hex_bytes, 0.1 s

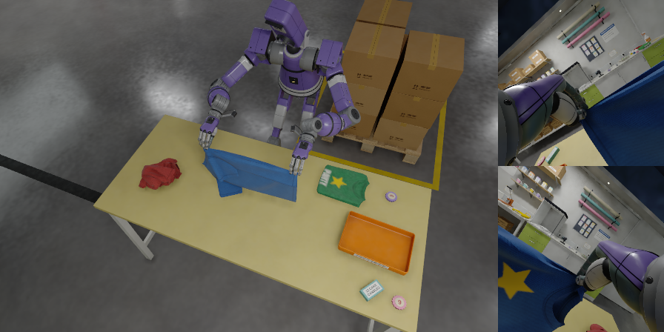R -255 1155 982, -22 82 -53, -31 -57 -76, 0, tips 15 45 122, 16 59 126, 5 57 125, -13 52 122. L 136 1155 821, -22 82 -53, 31 57 76, 0, tips 16 -45 121, 24 -57 125, 4 -56 125, -12 -51 122. Base. Camera 1432, -4 80 60, 100 5 0

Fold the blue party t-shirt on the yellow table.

8027B380A800800800FFF80080080080080080080080080080080080080085080F800800800FFF800800800800800800800800800800800800800800800
